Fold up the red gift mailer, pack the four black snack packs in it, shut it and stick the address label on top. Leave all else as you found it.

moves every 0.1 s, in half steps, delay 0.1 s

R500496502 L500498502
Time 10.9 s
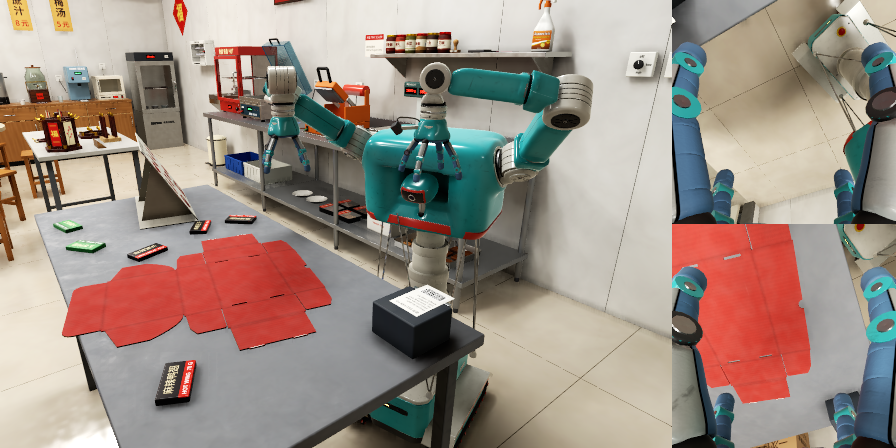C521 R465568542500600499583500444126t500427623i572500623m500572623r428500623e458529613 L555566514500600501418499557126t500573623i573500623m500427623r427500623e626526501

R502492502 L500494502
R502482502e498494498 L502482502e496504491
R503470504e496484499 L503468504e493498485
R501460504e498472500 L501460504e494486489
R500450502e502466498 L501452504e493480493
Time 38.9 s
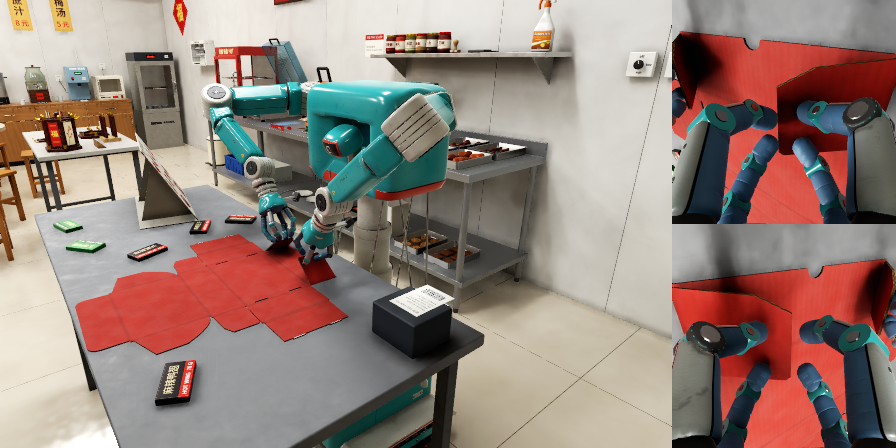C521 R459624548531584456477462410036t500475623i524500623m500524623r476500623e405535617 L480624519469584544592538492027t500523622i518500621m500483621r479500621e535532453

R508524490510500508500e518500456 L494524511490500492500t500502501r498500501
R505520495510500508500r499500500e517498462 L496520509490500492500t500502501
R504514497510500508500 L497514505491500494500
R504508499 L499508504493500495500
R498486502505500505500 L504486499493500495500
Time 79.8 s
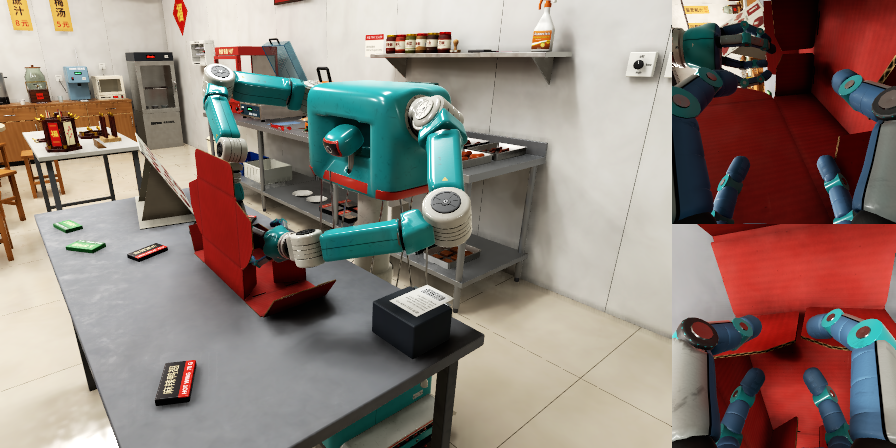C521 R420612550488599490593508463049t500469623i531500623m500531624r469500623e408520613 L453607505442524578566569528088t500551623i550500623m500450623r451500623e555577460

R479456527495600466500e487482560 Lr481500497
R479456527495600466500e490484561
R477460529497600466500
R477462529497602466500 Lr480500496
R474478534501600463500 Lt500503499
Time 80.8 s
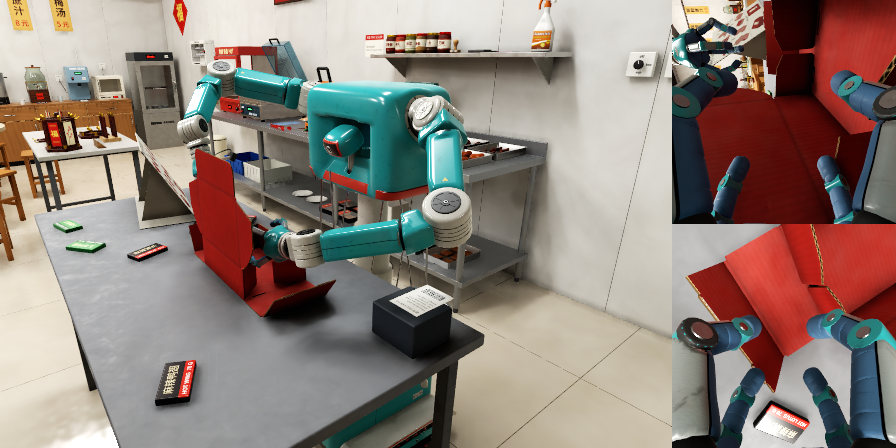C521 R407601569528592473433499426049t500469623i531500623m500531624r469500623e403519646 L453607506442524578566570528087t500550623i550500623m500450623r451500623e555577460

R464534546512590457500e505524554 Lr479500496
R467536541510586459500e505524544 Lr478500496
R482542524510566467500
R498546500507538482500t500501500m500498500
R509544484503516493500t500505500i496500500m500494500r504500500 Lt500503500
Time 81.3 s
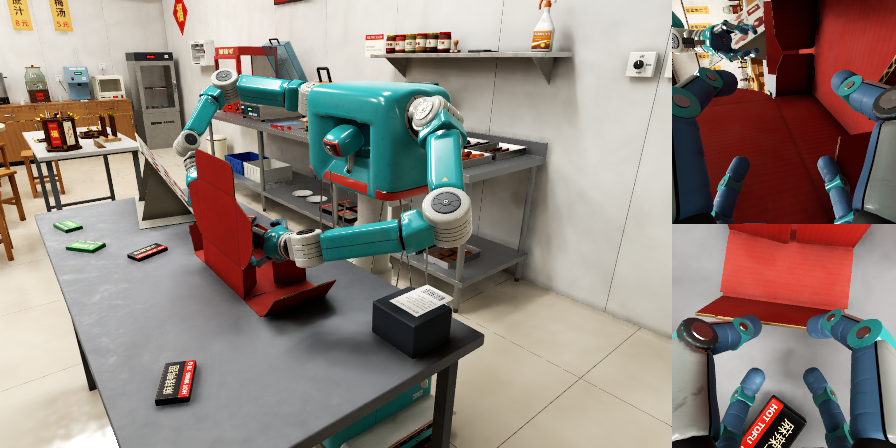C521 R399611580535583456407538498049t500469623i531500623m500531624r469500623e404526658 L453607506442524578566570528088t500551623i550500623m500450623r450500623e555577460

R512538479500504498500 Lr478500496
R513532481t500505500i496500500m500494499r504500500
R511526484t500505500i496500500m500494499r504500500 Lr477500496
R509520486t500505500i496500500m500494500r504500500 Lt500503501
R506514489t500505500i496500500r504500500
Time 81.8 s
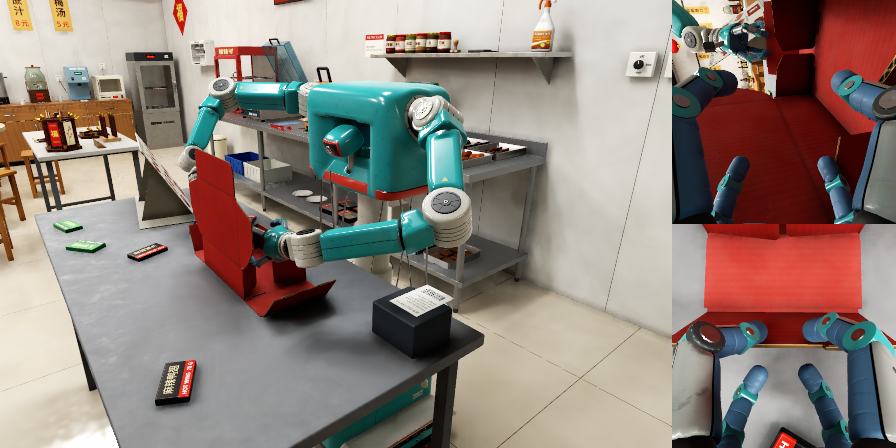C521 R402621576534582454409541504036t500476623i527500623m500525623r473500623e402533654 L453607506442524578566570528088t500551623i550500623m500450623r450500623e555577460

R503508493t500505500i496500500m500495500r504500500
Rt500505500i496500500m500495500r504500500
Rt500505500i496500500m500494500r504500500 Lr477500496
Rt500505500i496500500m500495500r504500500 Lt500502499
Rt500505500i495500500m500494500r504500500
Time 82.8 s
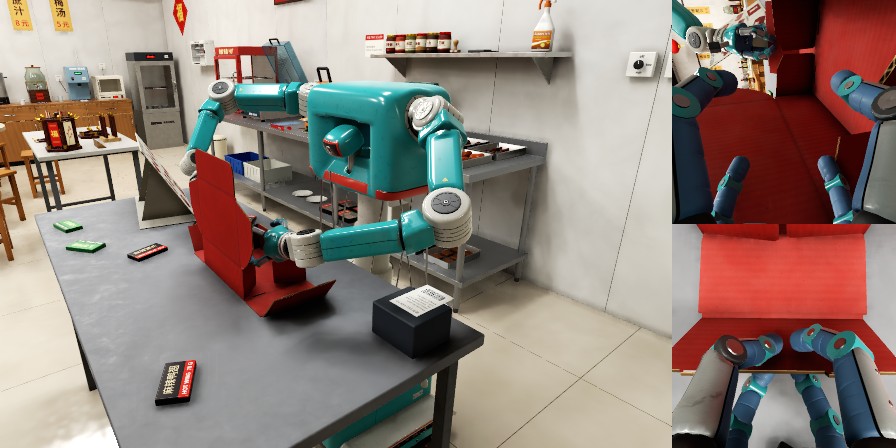C521 R403624574534582454409540504008t500490624i515500623m500510624r484500623e402534652 L453607506442523578566570528088t500551623i550500623m500450623r450500624e555577460

Rt500500499i495500500m500499499r505500500
R497500496i495500500r505500500
Ri494500500r505500500
R500500498i500500499
Rt500507497i491500495m500489495r509500495 Lr476500494
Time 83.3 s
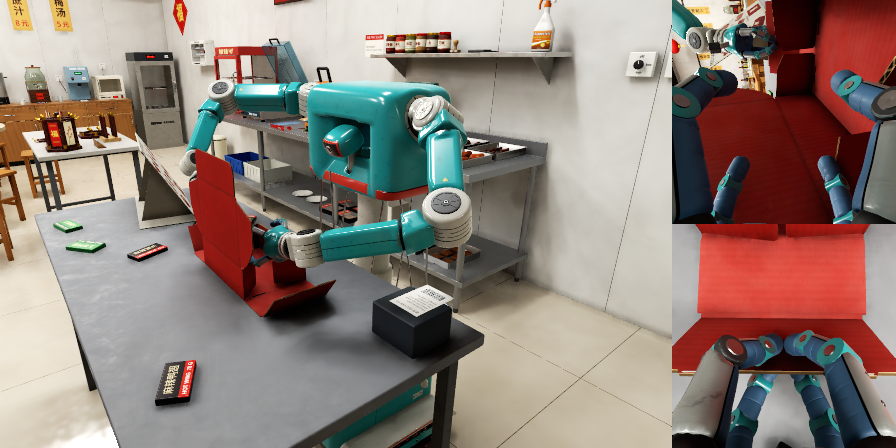C521 R403624574534582454409541504007t500490623i509500624m500510624r490500624e402534652 L453607506442523578566570528087t500551623i550500623m500450623r450500624e555577460

Rt500512493i483500488m500481489r517500489
R501498496505500503500t500516490i476500484m500476484r522500484
R508490488519500513500r520500485
R514484479533500524500i478500485m500479485r520500486
R517482474540500529500
R518484476543500530500e523424381
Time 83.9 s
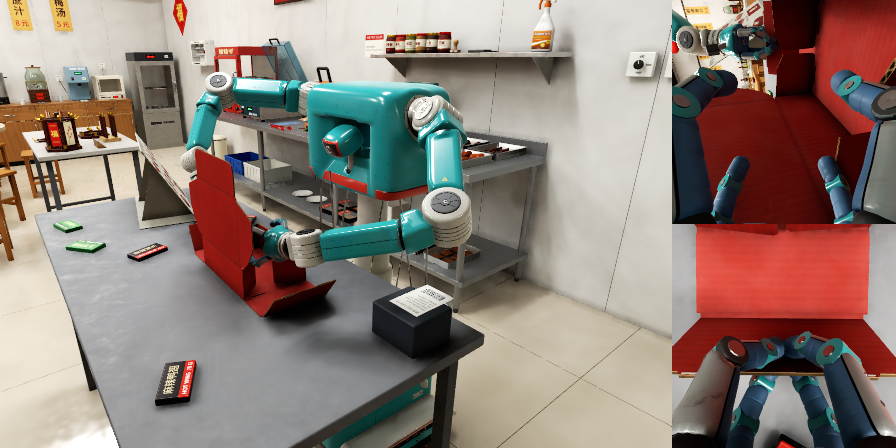C521 R405622572526590465405531509002t500492622i508500622m500507623r492500622e402525642 L453607506442524578566570528087t500551623i550500623m500450623r450500623e555577460

R516482476543500530500e529446392
R517480474540500529500e533462402
R519476474534500526500e531478418 Lr475500495
R517474472527500521500e527486440
R519470472 Lr475500494
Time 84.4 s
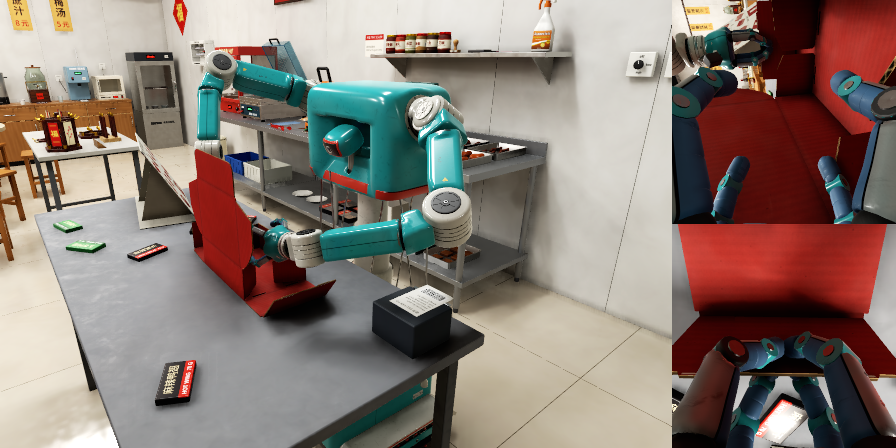C521 R409617566499600501401499514002t500492622i508500622m500507623r493500622e409511615 L453607506442523578566570528087t500550623i550500623m500450623r450500623e555577460

R522468469
R524468465500500500500
R525468462
R527470460
R527474460 Lr476500495
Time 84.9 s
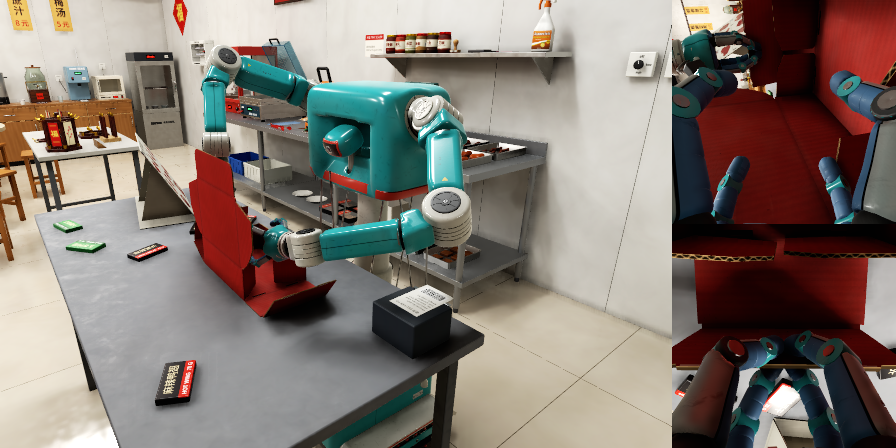C521 R414609559493599508401492515004t500491623i509500623m500508623r492500622e414507607 L453607506442524578566570528087t500550623i550500623m500450623r449500623e555577460

R527478460m501479486r519500487
R529480460m500478485r520500486
R529486460
R525492462 Lt500504500r477500495
R517500474
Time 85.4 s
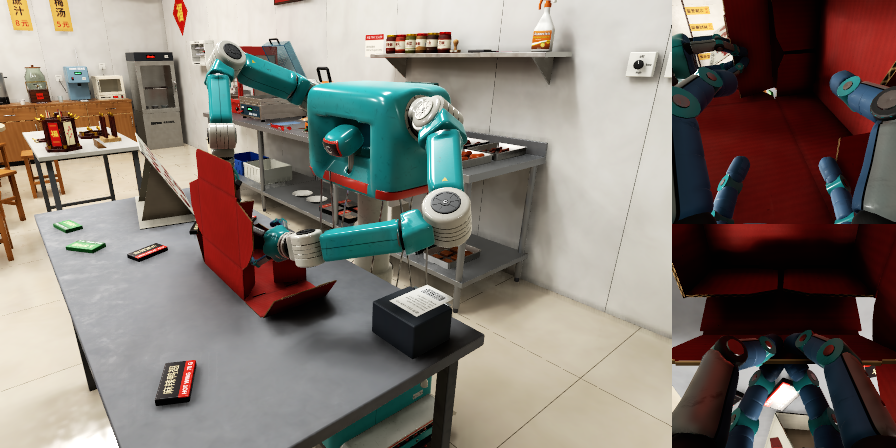C521 R420602550492599509402491515005t500490623i510500624m500508623r492500622e418505602 L453607506442523578565570528087t500550623i550500623m500450623r449500623e555577460

hold
Lt500505499
hold
R503512495t500515490i477500484m500479486r519500487
Rt500503496i491500493m500493494r505500495 Lr477500496
Rt500481500i517500499m500518500r481500501
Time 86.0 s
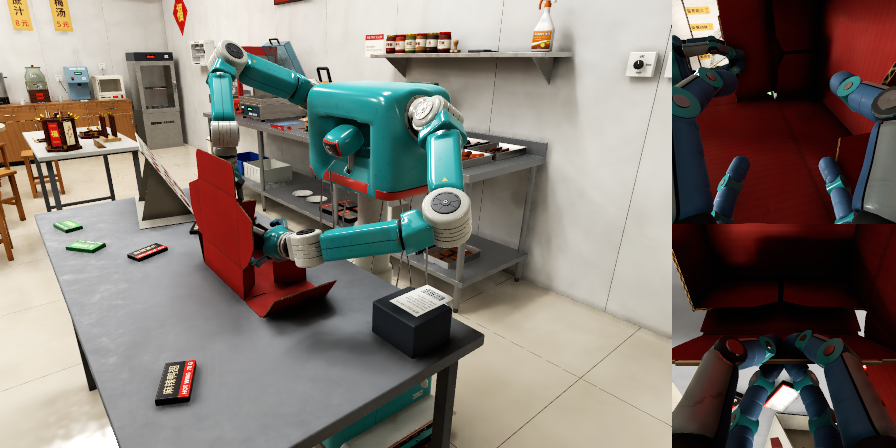C521 R422601548492599509402491515005t500490623i510500624m500508622r492500622e419504600 L453607506442523578565570528087t500550623i550500623m500450623r449500623e555578460

Rt500470501i532500500m500534501r466500502 Lr478500496
Rt500471501i535500500m500537502r462500502 Lt500505500
Rt500480500i525500500m500533499r475500501
Rt500491499i511500499m500523497r489500499
Rm500511498 Lt500505500
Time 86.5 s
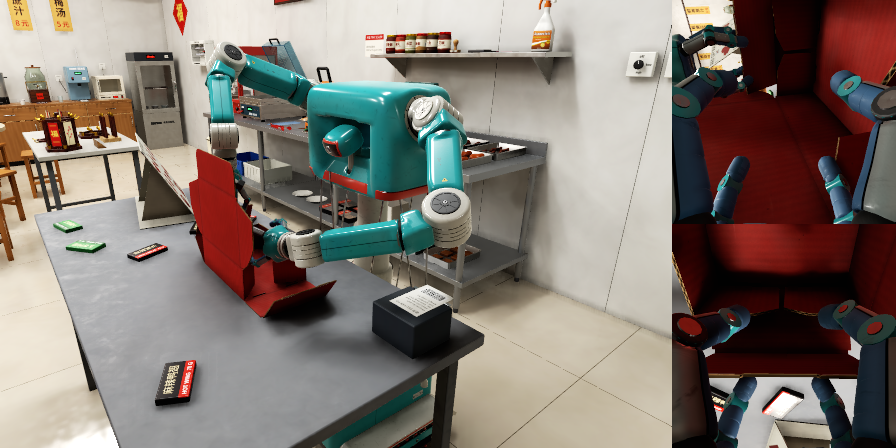C521 R423603547494600507401493515074t500458624i542500623m500545623r457500623e419505600 L453607506442523578565570528087t500550623i550500623m500450623r449500624e555577460

R496496503500500498500t500499500m500498501
R484488522493502495500m500492501e486486533
R470480543486504491500e471480569 Lt500505499r477500495
R458478557481504485500m500495501e459488600
R452482567478502482500e455502621
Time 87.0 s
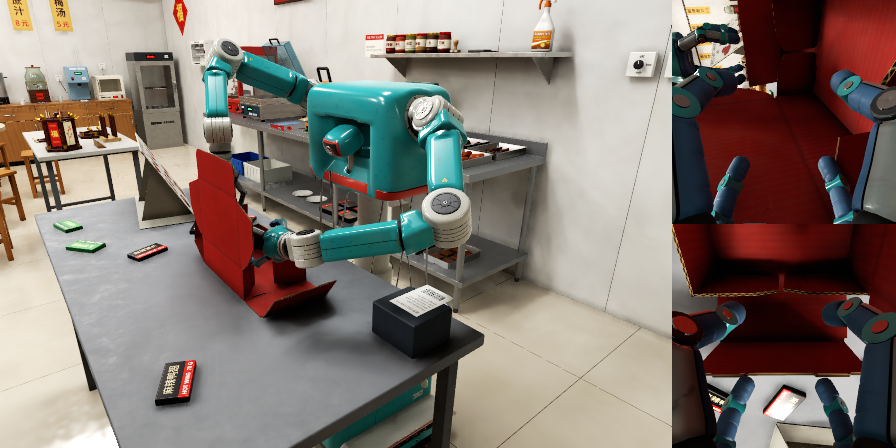C521 R418600554500600500401500516077t500456623i544500623m500546623r456500623e415503608 L453607505442523578565570528087t500550623i550500623m500450623r449500624e554577460

R447484574473500479500e460514638
R449486571474500481500m500499500
R470492543484500489500
R490496512
Lr478500495
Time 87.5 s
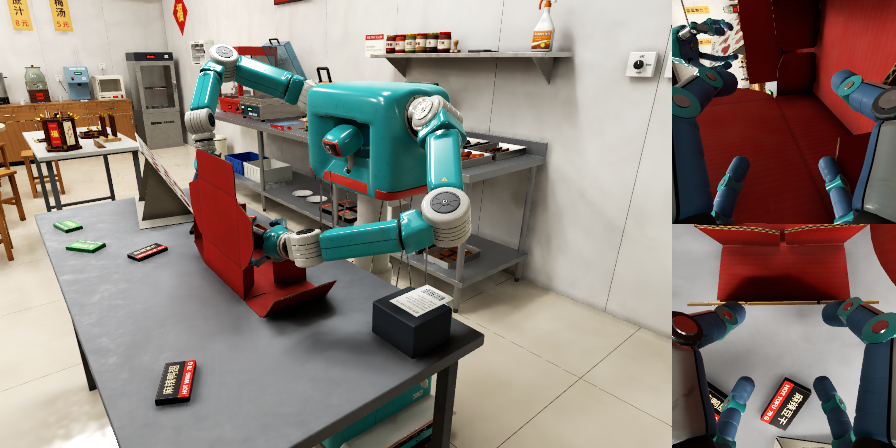C521 R408597569514597480403517515075t500456623i544500623m500544623r456500623e407506640 L453607506442524578565570528088t500551623i550500623m500450623r449500623e555577460

hold
R500500498
Re492522510
Re486540523
Re486546523 Lt500506500
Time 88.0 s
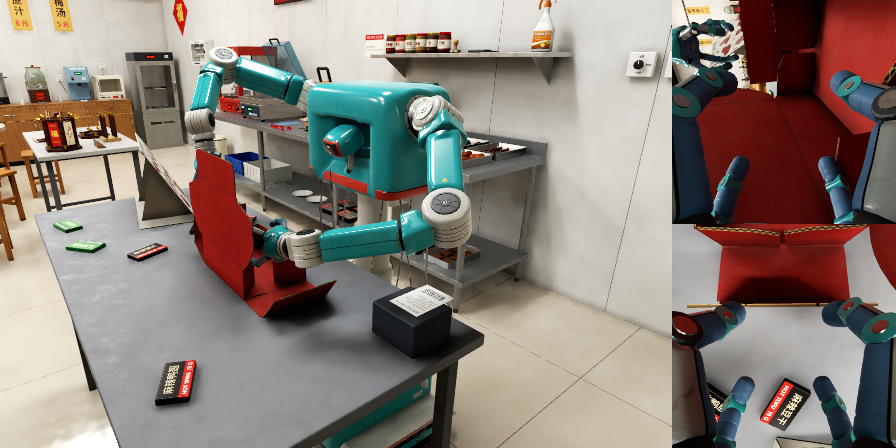C521 R408597569514597480403517515075t500456623i544500623m500544623r456500623e406508641 L453607506442523578565570528087t500550623i550500623m500450623r449500623e554577460

R500498498e488546523
Re490546520
Re491544518
Re493546516
Re495546513 Lt500505499
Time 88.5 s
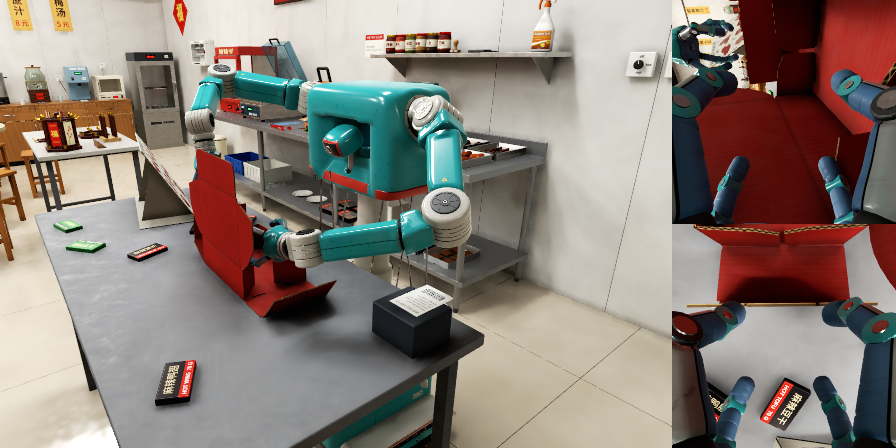C521 R408597569514597480403517515075t500456623i544500623m500544623r456500623e403520647 L453607506442523578566570528088t500551623i550500623m500450623r449500623e554577460

Re495552515
Re496544513
hold
hold
hold
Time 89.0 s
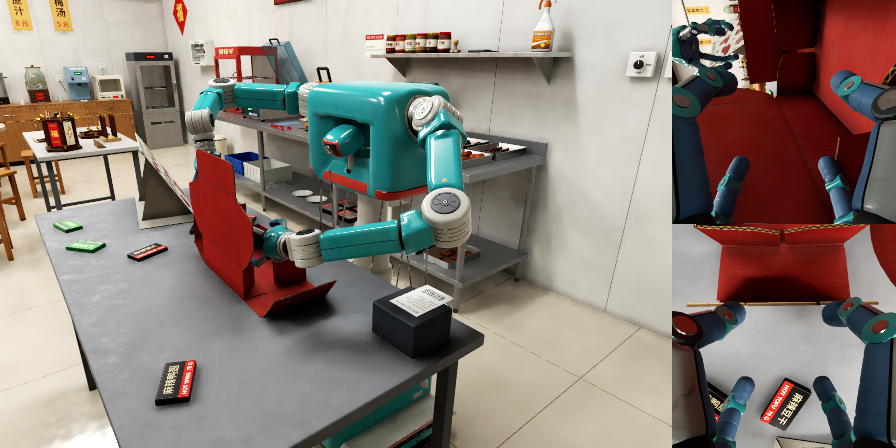C521 R408597569514597480403517515075t500456623i544500623m500544623r456500623e402531650 L453607506442523578565570528087t500551623i550500623m500450623r450500623e554577460

R479520529476498480500
R460544557450498463500
R457566560443502460500
R469580539448502463500
R488586511455500470500
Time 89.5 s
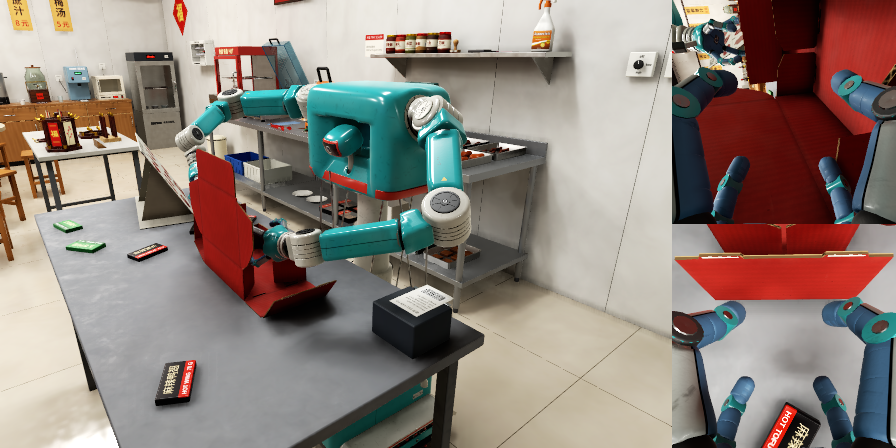C521 R401607578536579450410544505075t500456623i544500623m500544623r456500623e406541668 L453607506442524578565570528087t500551623i550500623m500450623r449500623e554577460

R504586491465500476500 Lr478500495
R519572474474500483500
R529552460484500489500
R533528449491500494500
R534510444493500495500e500524467
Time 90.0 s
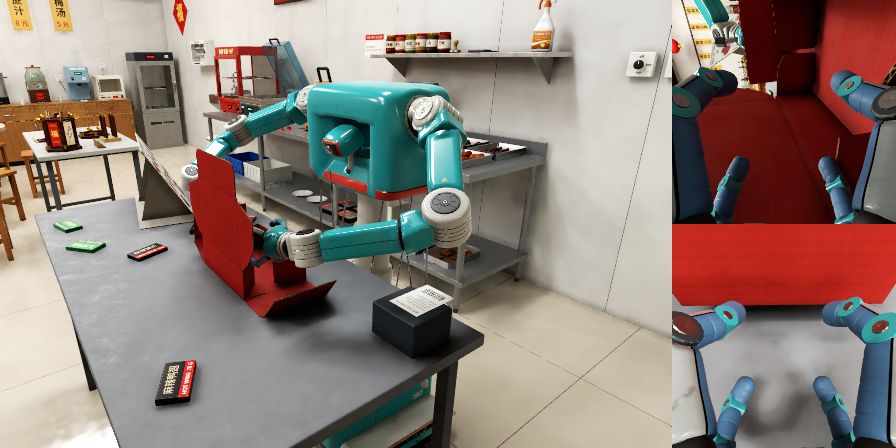C521 R405626573548556432420559491075t500456623i544500623m500544623r456500623e411565667 L453607506442523578566570528087t500551623i550500623m500450623r449500623e554577460

R533500449490500492500e500522471
R529496453486500491500t500501500
R529488460481500485500 Lt500505500r479500496
R524478465480500484500
R518468470483498487500i498500501
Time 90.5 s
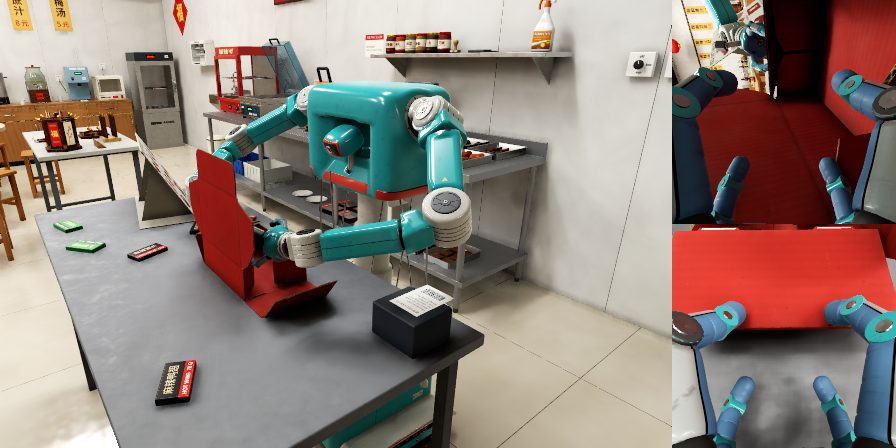C521 R412624561552540425426565483074t500456623i545500622m500544623r456500623e413573661 L453607505442523578565570528088t500551623i550500623m500450623r449500623e555577460

R517460472490498492500i498500501e509518492 Lt500504500
R519464472500500498500e498500492
R522474467512500508500e483474487
R524484465526500517500e468450474 Lr480500496
R524494465535500524500t500503500i497500500e460428461 Lt500503499
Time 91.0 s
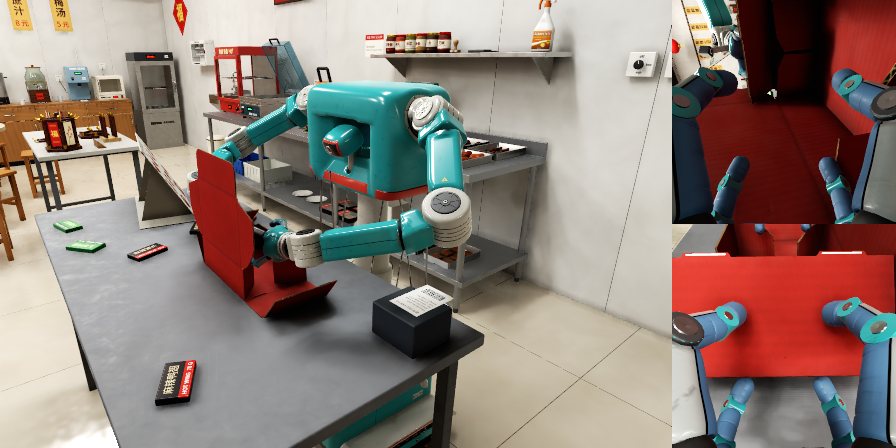C521 R418616552553540425426565482074t500457623i543500624m500544623r455500623e412575659 L453607505442523578565570528088t500552624i550500623m500450623r449500623e555577460

R522502467540500529500t500507499i490500499m500490499r510500500e456410443 Lr480500497
R521510471545500532500e462408424
R516514478545500532500i491500498r510500499e473412418
R509516484543500530500r507500499
R504518489533504532500i495500499
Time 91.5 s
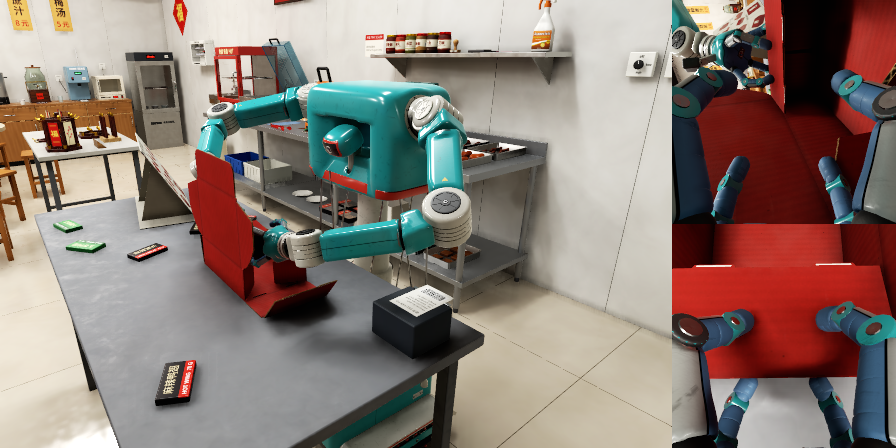C521 R422618546536578449410544504061t500463623i538500623m500537623r461500623e402552643 L453607505442524578565570528088t500551623i550500623m500450623r449500623e555577460

R501520494524510536500i497500500
R499518496514514538500
R495516497504514538500t500506499i493500499m500493499r507500499 Lr480500497
R495514497497514537500i493500499
R493514497493514538500
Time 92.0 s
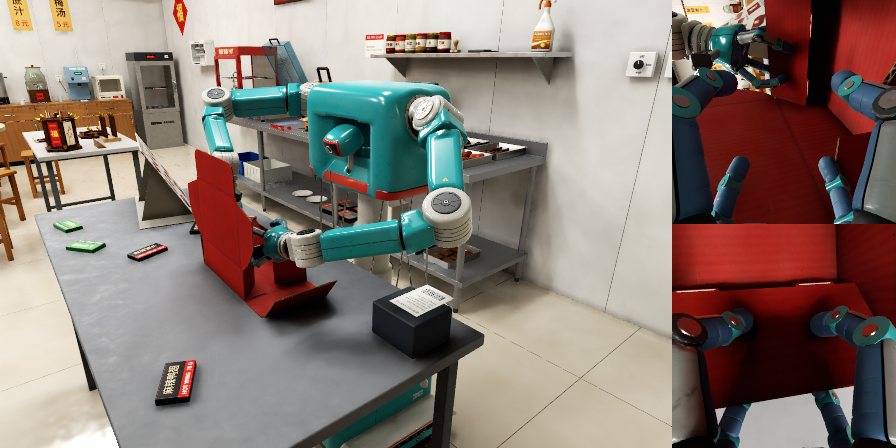C521 R422622544502591458402510518056t500463622i532500622m500532622r466500622e402538628 L453607505442524578565570528087t500551623i550500623m500450623r449500624e555577460

R489514496489514535500r503500500 Lr481500496
R487512496484514534500t500506500r502500500e505570515
R485510499484512534500t500506500i498500500m500498500r503500500e509590527 Lt500503500
R486510501484512532500t500509499i494500499m500494499r507500499e516594527
R486516501484512532500t500510498i492500498m500492498r509500498e521588522
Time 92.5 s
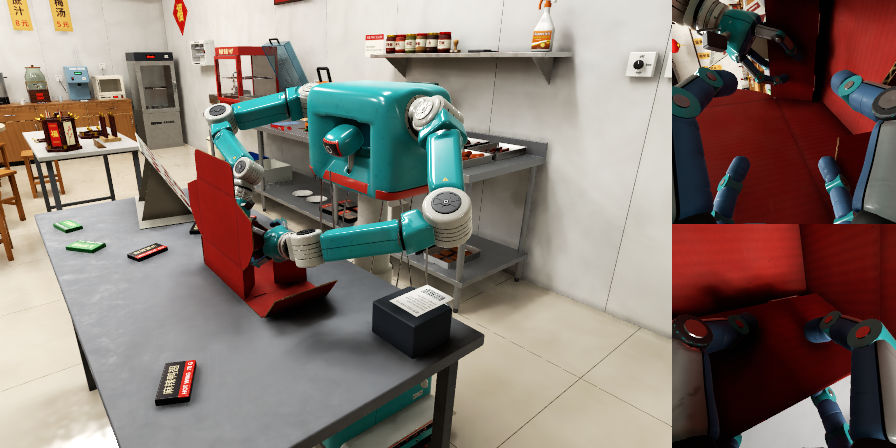C521 R420624543470580449406483529047t500467623i527500621m500527621r471500621e403552629 L453607505442524578565570528087t500551623i550500623m500450623r449500623e555577460

R484522503485510529500t500511497i490500497m500491497r510500497e524580518
R487524505492508522500t500511497i490500497m500491497r511500497e523564512 Lt500504500
R487526505499508515500t500511497i489500497m500493498r511500497e518548509
R486528503i488500496m500494498e516536507
R488530502t500507498i491500497m500499500r507500498e514532509
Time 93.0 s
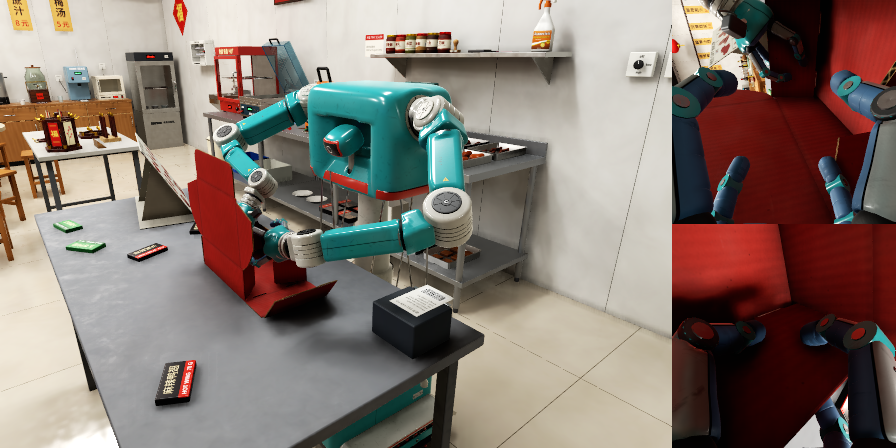C521 R419626543452568444412469537029t500474621i524500621m500516618r477500620e408569633 L453607505442524578565571528087t500550623i550500623m500450623r449500623e555577460

R488530502t500503499i495500499m500504502r503500500e515532511
R488532502500502502500t500501500i498500500m500507503r500500501e515532511
Rt500499501i500500501m500509503r497500502 Lr482500496
Rt500499501i501500501m500508502r496500502
Rt500498501i502500501m500506502r495500502
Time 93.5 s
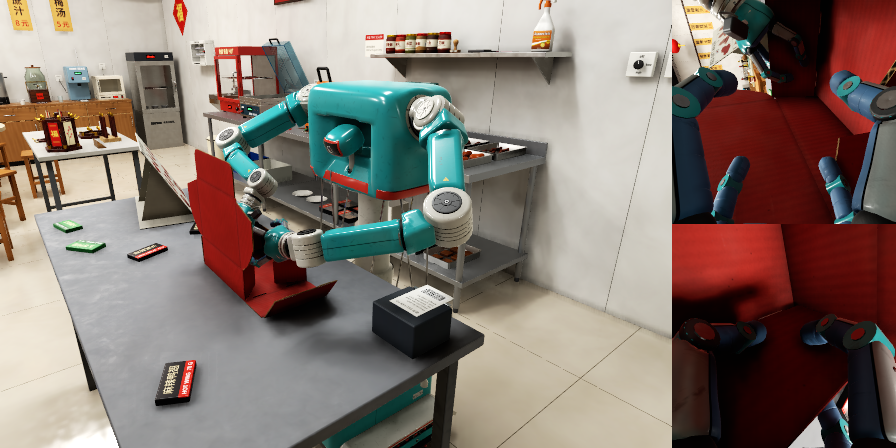C521 R419627543453569445412469536035t500474622i525500621m500522621r476500621e410572634 L453607505442523578565571528087t500550623i550500623m500450623r449500623e555577460

Rt500498501i502500501m500505502 Lt500505500
Rt500501500i498500500m500499500r501500500 Lr482500497
R492526500t500513495i482500492m500483492r517500493e515530505 Lt500505499
R495524497t500520491i473500486m500473486r527500487e519538504 Lt500505499
R497524496i475500486r526500487e519538504
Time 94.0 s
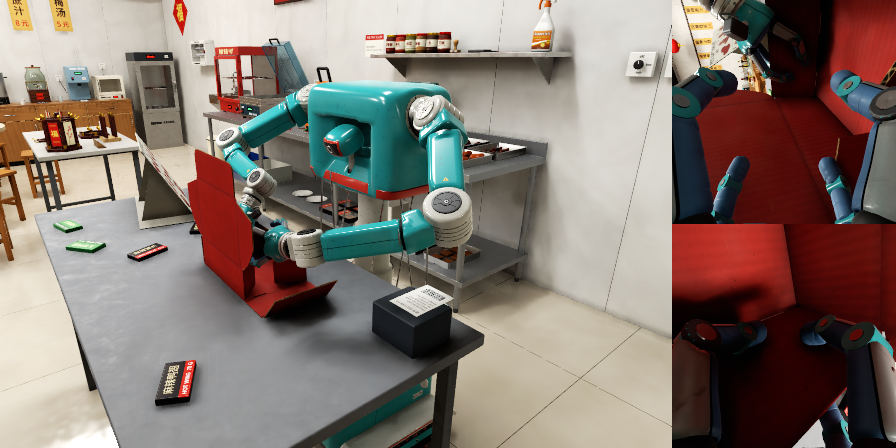C521 R419627543454570445412470536028t500477621i522500621m500519619r474500622e410573635 L453607505442524578565571528087t500550623i550500623m500450623r449500623e555577460

Rt500515492i475500486m500480489r529500484e518534507
Rt500513494m500479489r530500484 Lr482500498
R499522496493502505500t500513494i476500486m500478488r530500483
Rt500513493i475500484m500478486r531500482
R499520494493500504500t500514492i474500483m500477485r532500481
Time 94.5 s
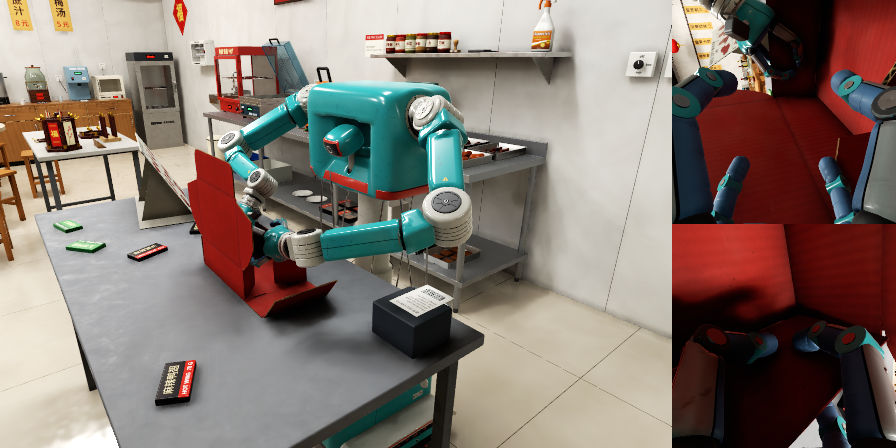C521 R419627543453570446412469537018t500485619i517500620m500516619r476500621e411575635 L453607505442524578565571528088t500551623i550500623m500450623r449500623e555577460

R499518494492500502500t500514491i474500482m500476484r533500480 Lr483500497
R499514494t500514491i473500481m500475483r533500479
R501510494490500502500t500515490i472500480m500474482r534500478
R500506492i471500479r535500477
Rt500516490i471500478m500473481r536500476 Lr483500497
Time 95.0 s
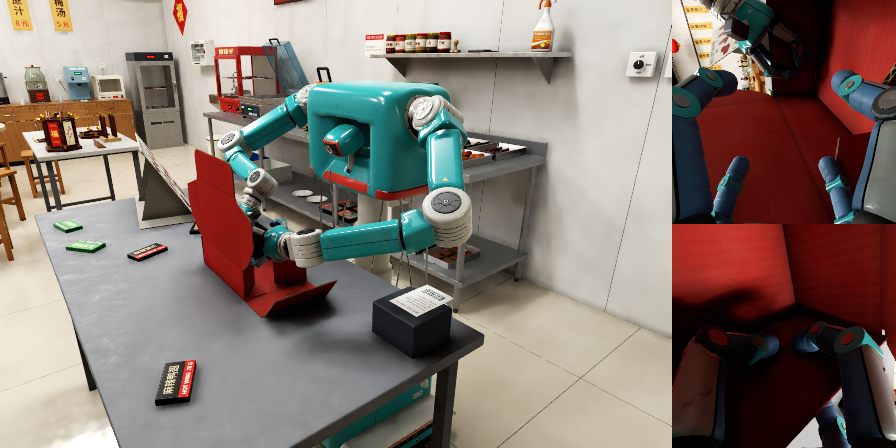C521 R419627543453570446412470537016t500486618i517500620m500515619r476500621e411576635 L453607505442524578565570528088t500551623i550500623m500450623r449500623e555577460

Rt500516489i470500477m500472480r537500475
R500512492t500517488i469500475m500471478r538500473 Lt500504500
R500516492m500471477r538500472 Lr484500497
R501520494t500518487i468500473m500470476r539500471
R501522494490500500500t500517487i469500474m500470477r538500472 Lt500503499
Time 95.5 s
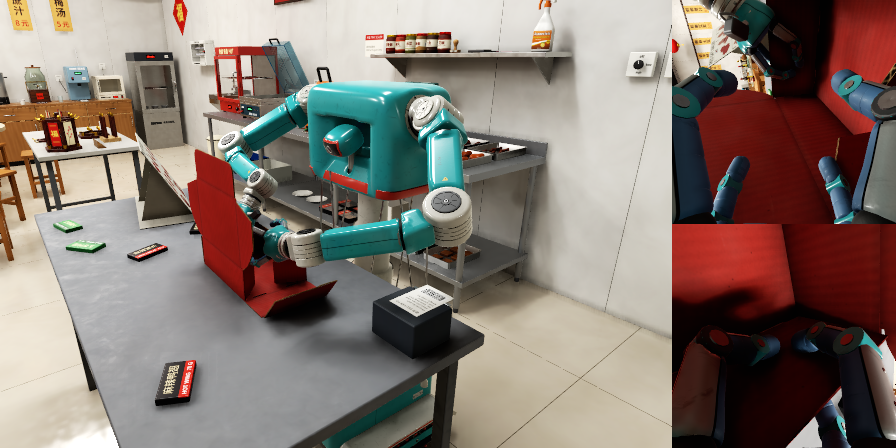C521 R418627543453569446412470538015t500487618i516500620m500515619r476500621e411576635 L453607505442524578565570528088t500551623i550500623m500450623r449500623e555577460

R500524492t500515490i471500478m500473480r536500476
R502526491488498500500t500513491i473500480m500475482r534500478e518534517 Lr484500498
Rt500508495i479500487m500481489r528500485e520536518
R502528491t500498502i494500498m500496499r513500496 Lt500505500
R502530491t500490505i506500503m500507504r501500502
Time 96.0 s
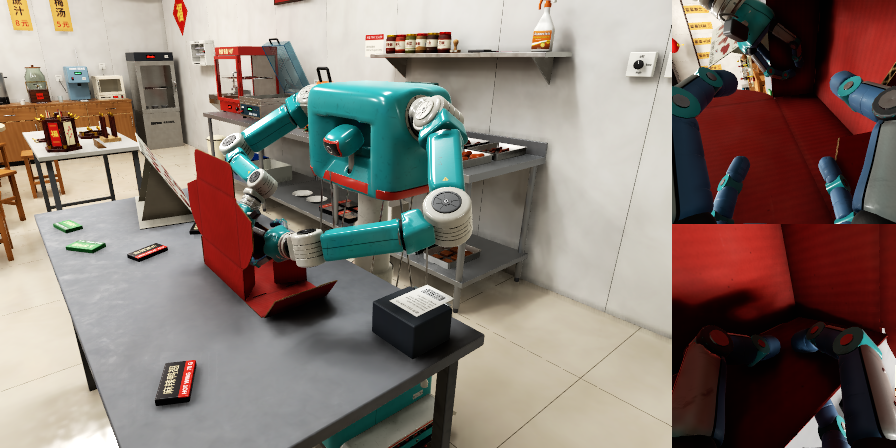C521 R418627543453569446413470538015t500487618i516500620m500515619r476500621e412577636 L453607505441524578565571528087t500550623i550500623m500450623r449500623e555577460

R504532489t500489505i508500503m500510505r500500502
R504536489t500490504i508500503m500511505r500500502
Rt500496501m500506502
R504538491i504500501m500502500r503500501 Lr485500498
Rt500501499m500499499
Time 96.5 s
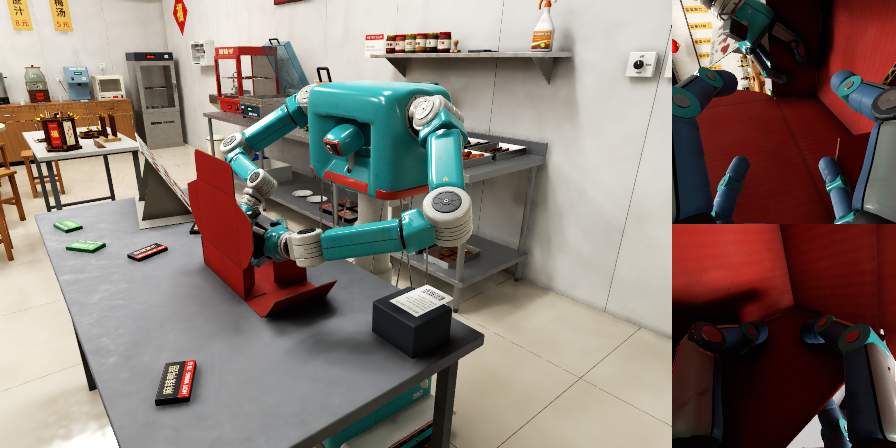C521 R419627543453569444412471538037t500475623i525500624m500525624r474500623e413578637 L453607505441524577565571527087t500550623i550500623m500450623r449500623e555577460

R497502496500500500500m500500499 L497502495500500500500
Ri499500499r504500501
Ri498500499m500501500r504500500 Lr487500498
Rt500501500
Rr505500499 Lt500501500r490500498
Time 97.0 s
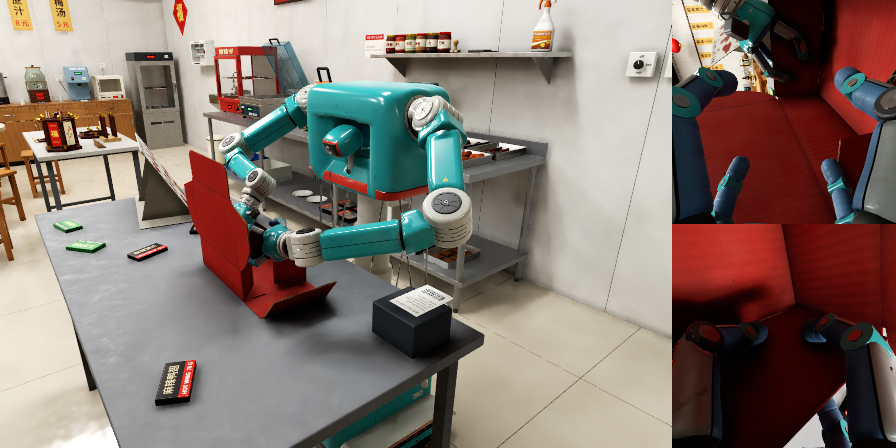C521 R418627543454570445412472537037t500475623i526500624m500525623r474500625e412578637 L453606505441523577564572527090t500553623i550500623m500450623r445500623e555577460

Rt500501500r507500498 Lt500500501r489500498
R500508500496502503500t500503499i495500498m500497499r510500497 L503518504501500494500t500493500i492500500m500508500r505500500
R504518501491502504500t500507497i489500496m500491497r515500494 L507534507502502491500t500487500i484500499m500516499r515500500
R504522501491502504500t500511495i484500493m500486494r520500491 L507536507502502491500t500483498i476500497m500524497r524500498
R504522501t500508497i486500495m500489496r520500492 L505526503t500493499i485500498m500515498
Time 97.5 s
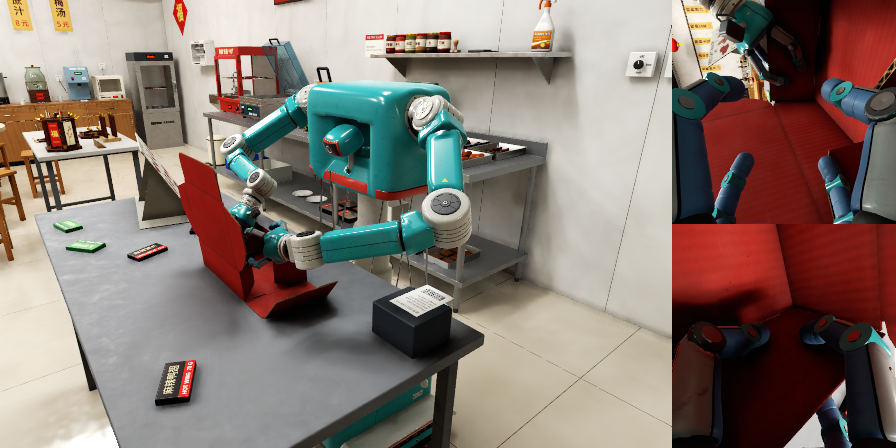C521 R418627542453567443412472539029t500478622i524500623m500520621r474500625e413579637 L454608505443524578567568529067t500539623i541500623m500459623r453500623e555578460

Rt500504499i489500496m500495498r518500493 Lt500504500i498500500m500502500r508500499
Rt500500501i493500498m500500501r515500495 Lt500511502i509500502m500491502r496500501
Rt500498501i496500499m500503502r512500496 Lt500511502i512500502m500488502r490500502
Rt500497501i498500499m500505502r510500496 Lt500510501i511500501m500490501r489500501
Rt500496501i499500499m500505502r508500497 Lt500509500i508500500m500492500r491500500
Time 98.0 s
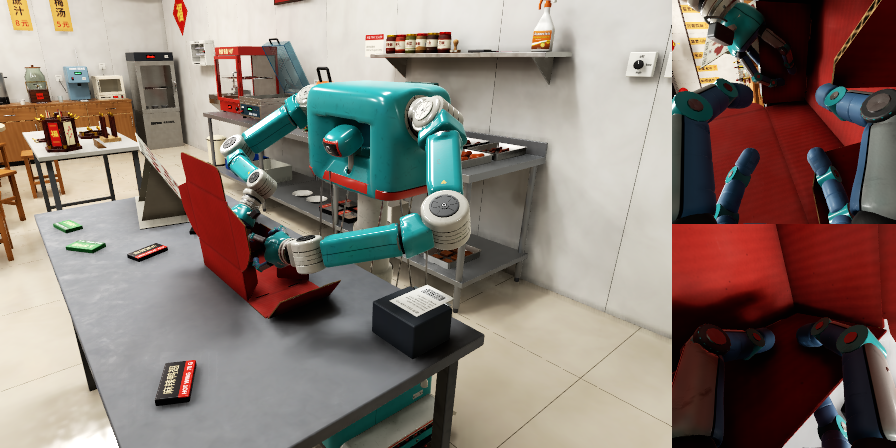C521 R419627542454568443412473539022t500481621i522500622m500516620r475500624e413579637 L454611506443525578568568528065t500539623i539500623m500461623r463500623e554579461

Lr493500500
Rt500497502i502500501m500505502r501500499 Li504500500m500496500r495500500
Rt500498501 Lt500507500i503500500m500497500r496500500
Rr502500498 Li503500500m500497500r496500500
Ri501500501
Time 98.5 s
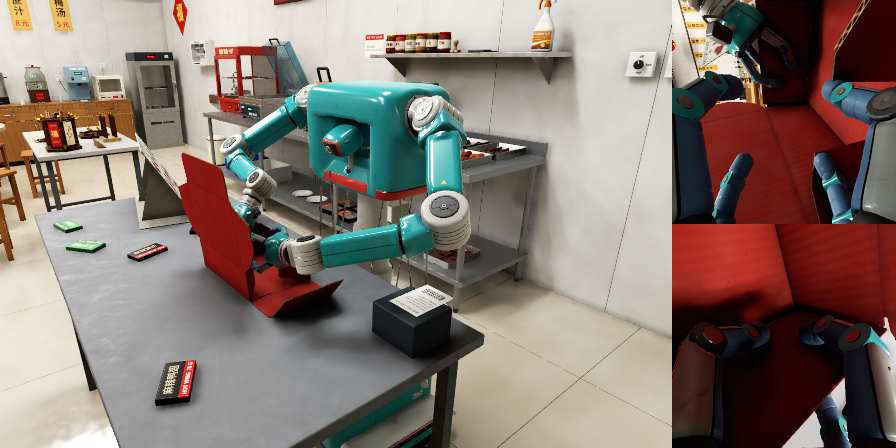C521 R419627542455568442411474538033t500477623i524500623m500522623r474500624e413579637 L454611506443524578568568528076t500544623i546500623m500454623r455500623e554579461

Li502500500m500498500r497500500
Rr504500499
Ri499500500 Lt500505500
Lm500499500r498500500
Rr505500499 Li501500500
hold
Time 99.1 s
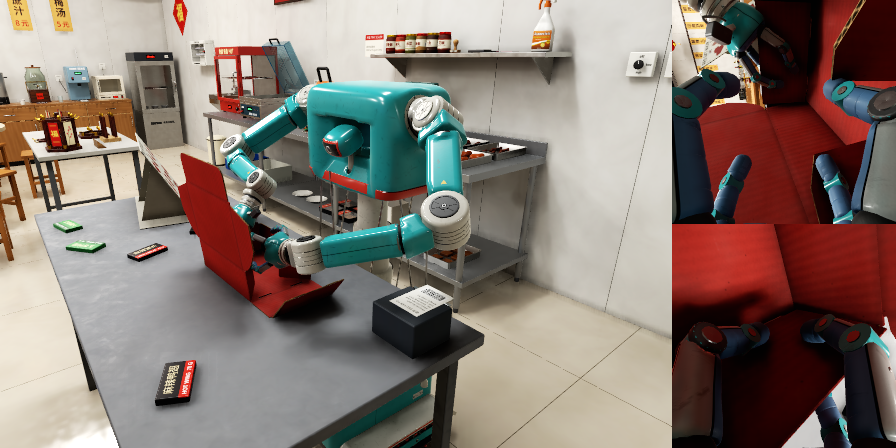C521 R419627542455568442411474538034t500477623i525500624m500523623r474500623e413579638 L454611506443525578568568528079t500545623i548500623m500452623r453500623e555579461

Ri498500499r505500498 Lm500499500
Rr506500498
Ri497500499
hold
Rr506500498
Rr507500498
Ri496500499
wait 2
Rr508500497
Ri496500499
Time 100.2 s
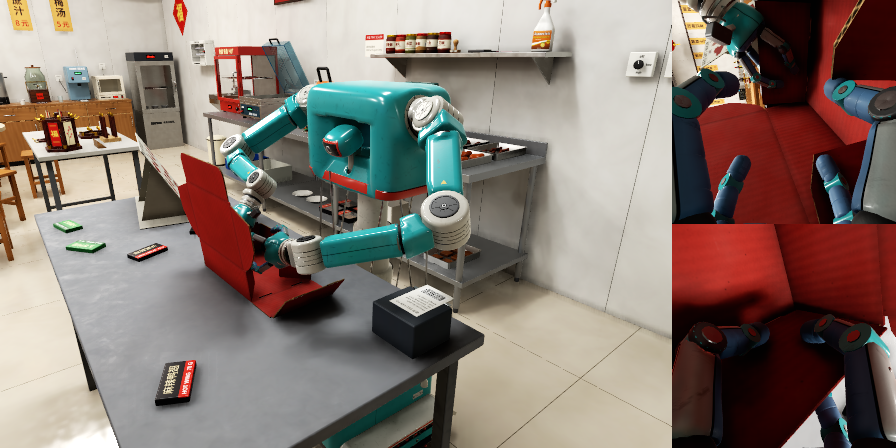C521 R419627542455568442411474538034t500477623i525500623m500523623r475500623e413579638 L454611506443525578568568528081t500545623i549500623m500451623r452500623e554579461

hold
Ri495500499
hold
Rr508500497
Rr509500497
hold
hold
Ri495500498
Rr509500497
hold
Ri494500498r510500497
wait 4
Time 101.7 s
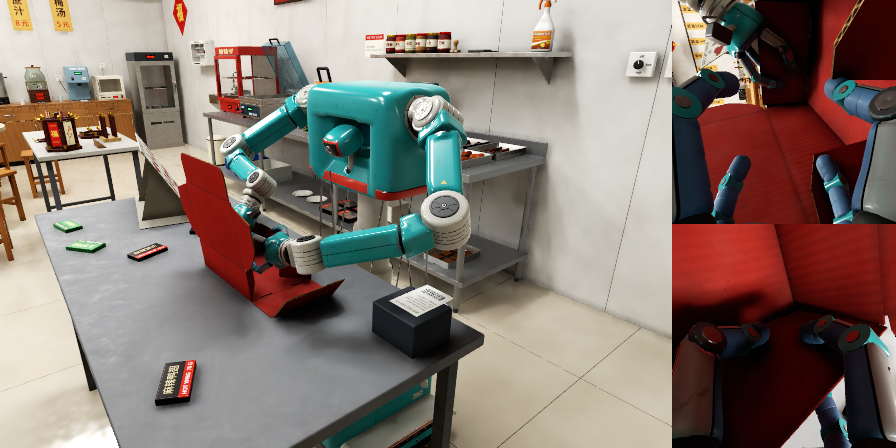C521 R419627542455568442411474538034t500477623i524500623m500523623r476500623e413579637 L454611506443525578568568528081t500546623i549500623m500451623r452500623e554579461

hold
hold
Rr510500496
hold
hold
hold
Ri493500498
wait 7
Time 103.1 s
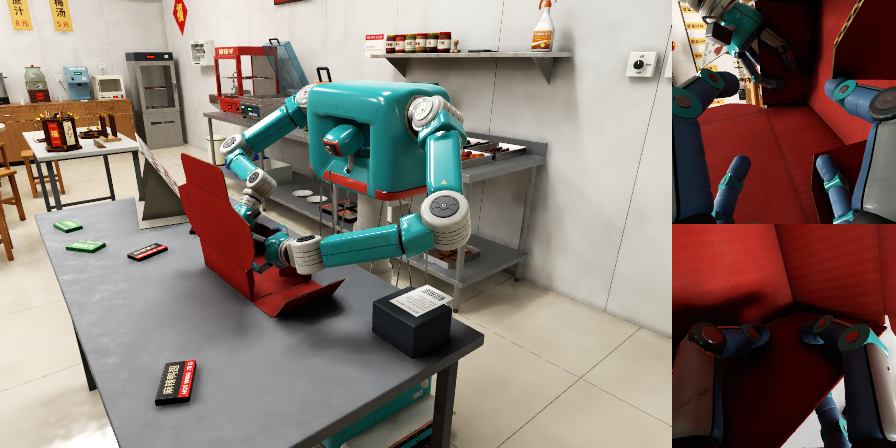C521 R419627542455568442411474538034t500477623i524500623m500523623r476500623e413579637 L454611506443525578568568528081t500546623i549500623m500451623r452500623e554579461

hold
Ri493500497
hold
Rr510500495
hold
hold
Rr510500496
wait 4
Rr510500497
hold
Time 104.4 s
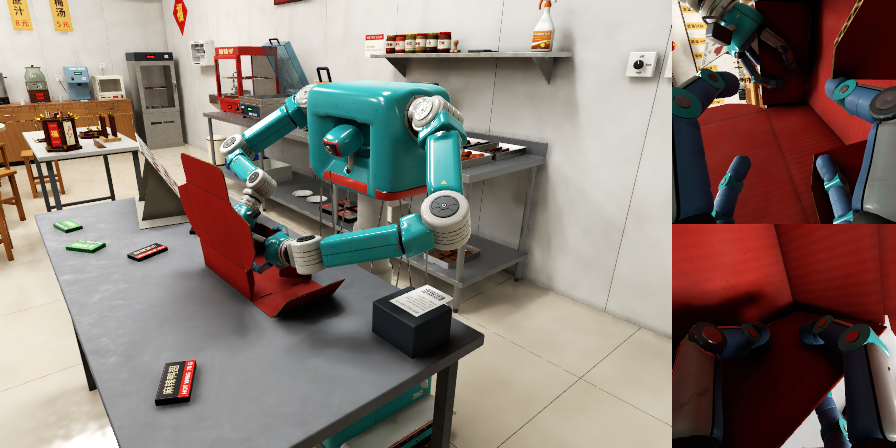C521 R419627542455568443411474538034t500477623i524500623m500523623r476500623e413579637 L454611506443525578568568528081t500546623i549500623m500451623r452500623e554579461

hold
Ri493500498
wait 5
L506488491
L511476482
Rr509500497 L516468478
